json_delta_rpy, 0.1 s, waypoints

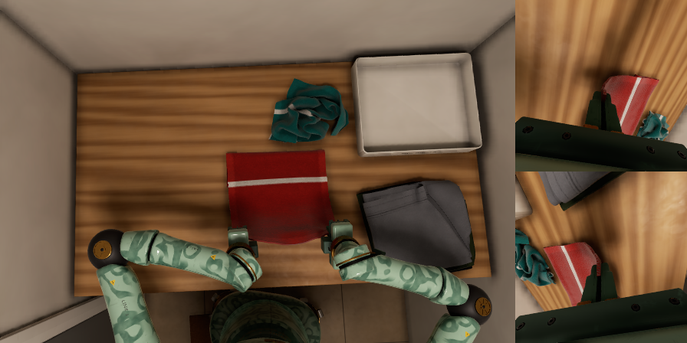R 493 -103 926, 30 11 -95, -93 -18 -32, 3. L 442 139 929, 30 12 -95, 93 20 32, 3. Base. Camera 472 90 2025, 14 2 -99, 14 -99 0

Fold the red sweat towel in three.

{"right": {"position": {"x": -25.3, "y": -5.5, "z": -23.9}, "rotation": {"roll": -1.5, "pitch": 6.9, "yaw": -0.1}, "grip": 0.00}, "left": {"position": {"x": -27.8, "y": -6.2, "z": -27.0}, "rotation": {"roll": -0.9, "pitch": 7.0, "yaw": 0.4}, "grip": 0.00}}
